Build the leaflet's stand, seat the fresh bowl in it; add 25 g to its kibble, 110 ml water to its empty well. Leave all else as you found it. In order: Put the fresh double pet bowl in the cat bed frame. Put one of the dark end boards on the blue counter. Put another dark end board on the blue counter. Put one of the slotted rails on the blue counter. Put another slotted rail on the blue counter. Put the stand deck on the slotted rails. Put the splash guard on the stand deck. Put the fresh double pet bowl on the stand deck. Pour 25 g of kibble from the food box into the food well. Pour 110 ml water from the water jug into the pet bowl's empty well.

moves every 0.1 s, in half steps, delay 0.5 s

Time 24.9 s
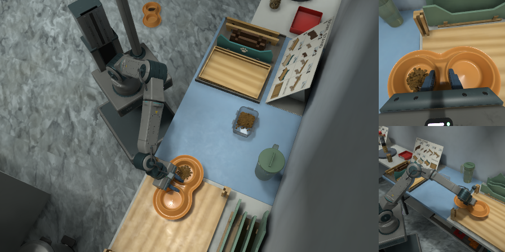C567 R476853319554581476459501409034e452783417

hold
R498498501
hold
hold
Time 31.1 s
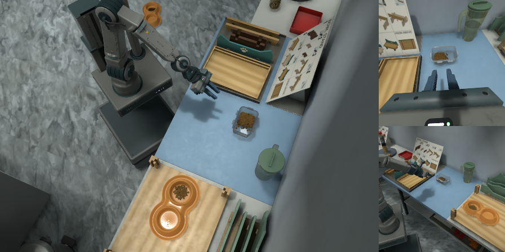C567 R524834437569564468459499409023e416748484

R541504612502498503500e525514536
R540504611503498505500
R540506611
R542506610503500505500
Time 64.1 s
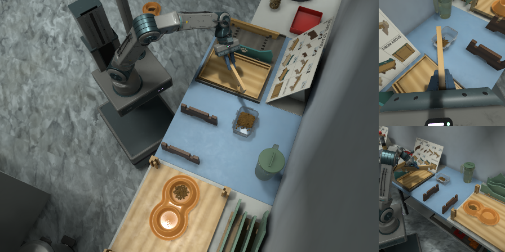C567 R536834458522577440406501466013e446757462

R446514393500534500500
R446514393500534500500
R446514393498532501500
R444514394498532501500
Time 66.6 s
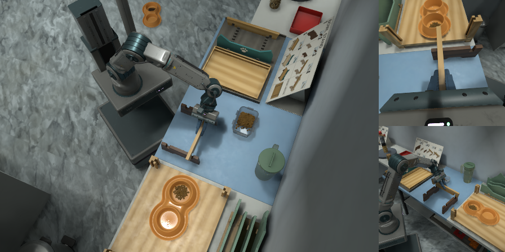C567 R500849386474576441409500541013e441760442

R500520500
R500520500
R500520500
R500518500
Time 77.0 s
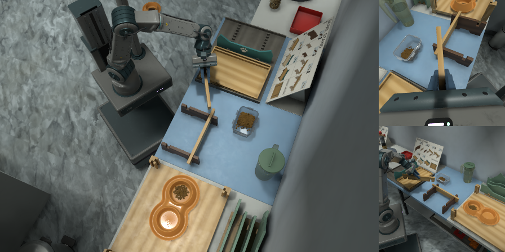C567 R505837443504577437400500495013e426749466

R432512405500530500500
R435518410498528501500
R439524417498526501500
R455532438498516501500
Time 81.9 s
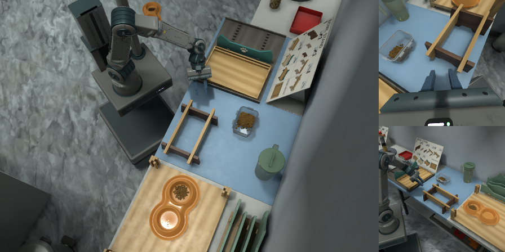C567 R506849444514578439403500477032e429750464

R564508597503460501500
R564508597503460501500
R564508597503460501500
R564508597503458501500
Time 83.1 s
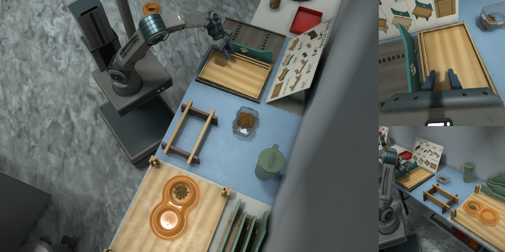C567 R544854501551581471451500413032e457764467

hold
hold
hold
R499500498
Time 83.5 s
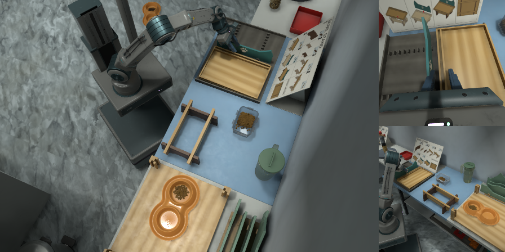C567 R549854509553581474457500410032e461767469

hold
R499498498
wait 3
R509518495502498499500e515512489
R518534492e525520488
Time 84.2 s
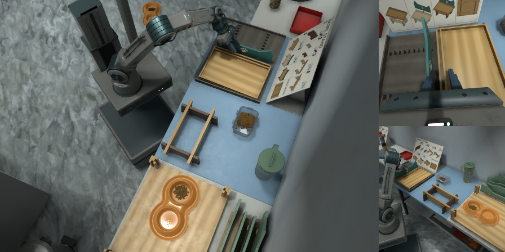C567 R549854508553581474457500410032e461767469

R524540489501498502500e527524491
R521532493500498500500
R517528493
R517526493
R515526494
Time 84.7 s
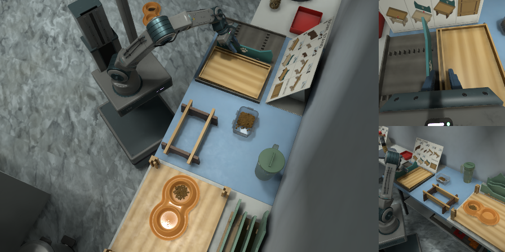C567 R550857507553581475458501409032e463768467

R516526491
R516526491
R515524494
R508514498
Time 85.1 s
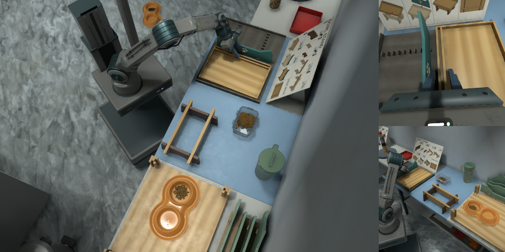C567 R554864506554581476458500409032e467772467

hold
hold
R500500500500500500468
hold
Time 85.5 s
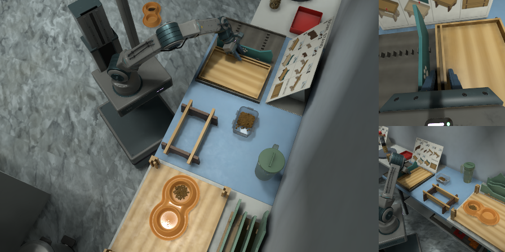C567 R557869504553581476458500409032e471776467

hold
hold
hold
hold
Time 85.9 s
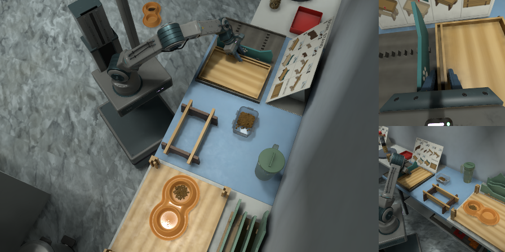C567 R558869504554581476458501409027e471776467

R500478500
R499452498
R500426496
R495414491
R489416481496504500500
R478420462496510500500
R465434435497520502500
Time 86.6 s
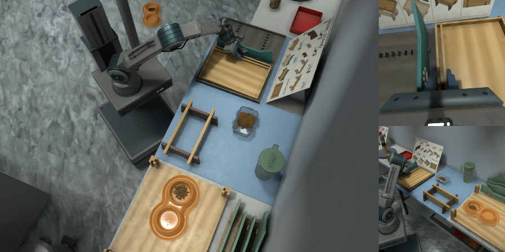C567 R558866504554581477458502409023e469774466

R455446413497530502500e447464480
R449462402497538502500
R448472401496540500500
R448482401496538500500
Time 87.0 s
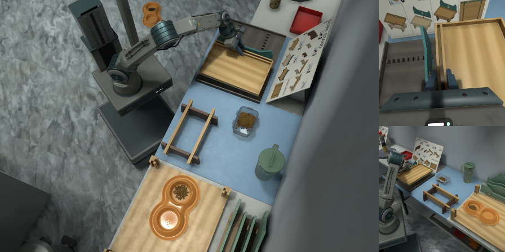C567 R556852502553581476457502410023e461767465

R444486398497538502500
R445490400497538502500
R446494402497540502500
R446496402497540502500
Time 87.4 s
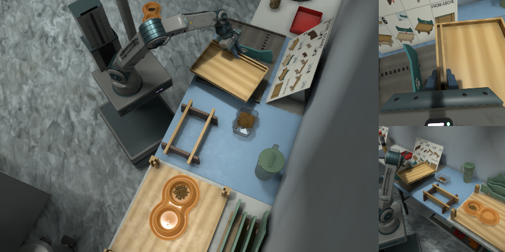C567 R548843485546582465438502421023e451761461

R446496402498538504500
R445496403498538504500
R445496404498538504500
R444498405498538504500
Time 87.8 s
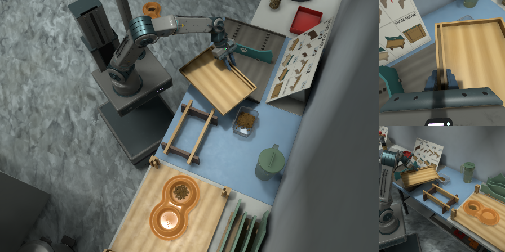C567 R538841465536581454420502441023e442756460

R444500405498538504500
R444500405498538504500
R446498406499540503500
R445498407499540503500
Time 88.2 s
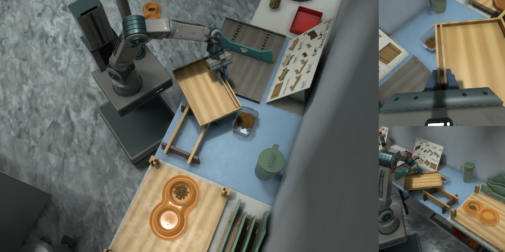C567 R527841446522581446406502465023e437754458

R445498407498538504500
R445500407499538505500
R445498407500538504500
R447498411499538503500
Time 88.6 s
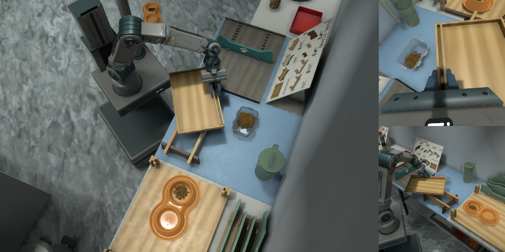C567 R516841427506581442400501491023e434753455

R448496417499534503500
R460496433499526503500
R471494450500514504500
R483494475500506504500
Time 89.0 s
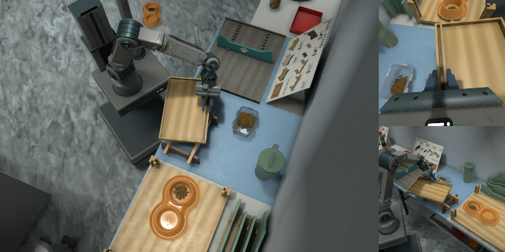C567 R506841408490581443402501518023e433754451

hold
hold
hold
hold
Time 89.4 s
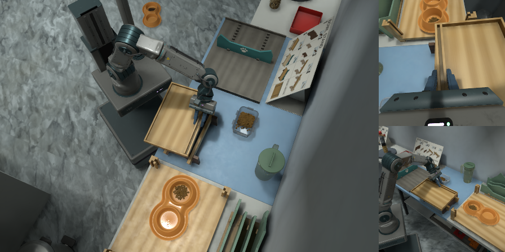C567 R497841392479581446408502539023e433756446

R498496501501500506500
Re501502490
R501498502
hold
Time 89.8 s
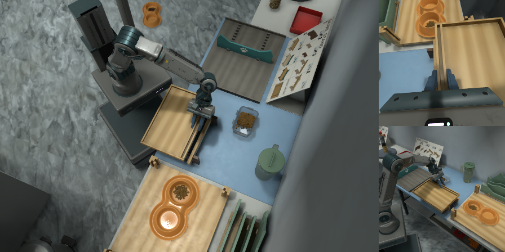C567 R496841390477581446408501540023e433756446

hold
hold
R498496501502500503500
R507498496
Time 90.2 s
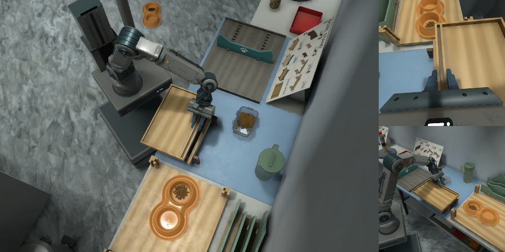C567 R496841390476581446408500540023e433756445

R525500488499500503500
R541504479
R551506476497502502500
R550506474
R548506475497500502500
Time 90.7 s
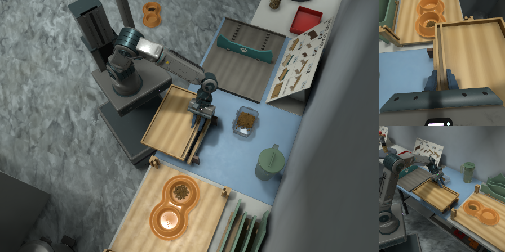C567 R496841390476581447408500540023e434756444

R537510481498500501500
R524518489
R511522496
R504524500
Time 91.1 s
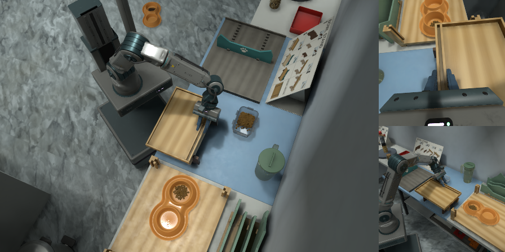C567 R504842386476580446409501541023e441761439

R498522501
R497516502
R497510502
R499504505
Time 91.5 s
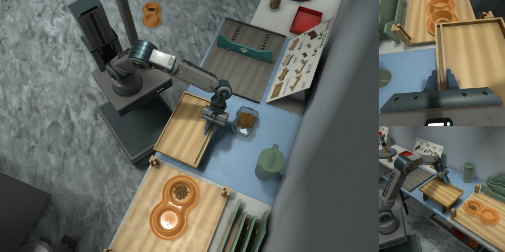C567 R511846382476580445409502541023e447765436

R497500506
R496498509
R497500506502500503500
R498504504503500505500
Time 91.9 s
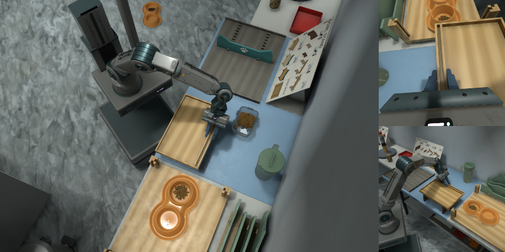C567 R511850382477580444409502541023e448767436

R498506501504500507500
R500504500504500507500
R500504500
R500504500503500505500
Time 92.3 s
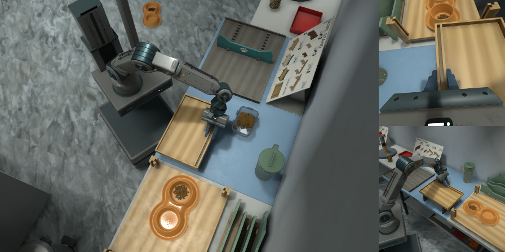C567 R511851384477580445409502541023e448766436

R498504501
R500506500502500503500
R498504501
R498504501
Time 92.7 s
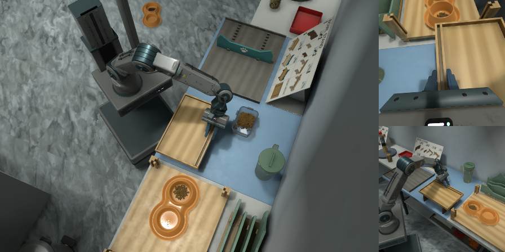C567 R511853384475580446409499541023e449768435

hold
hold
R497508499501500502514
hold
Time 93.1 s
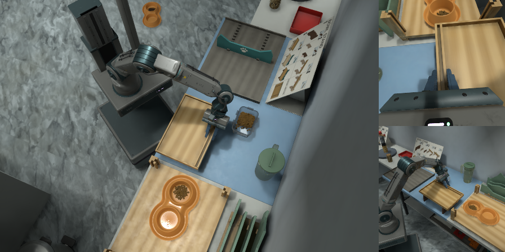C567 R511853383475581447409498541023e449768434

hold
hold
R497494499
R497470499
R501446506499500498485
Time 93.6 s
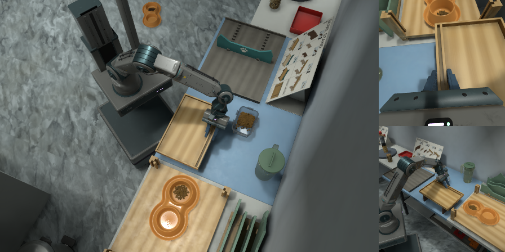C567 R511854383475581447409499541036e449768434

R505432518
R513442543500490500500
R524462574500476500500
R532484601498464501500
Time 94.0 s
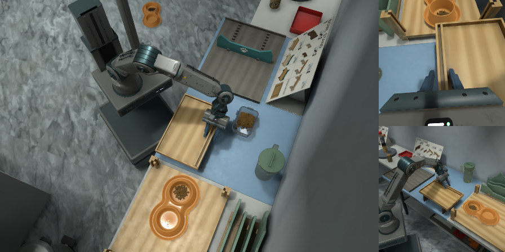C567 R511853383474581447409497541037e449768435

R537494610498460501500
R538500612498460501500
R536502611499460498500
R537504613499460498500
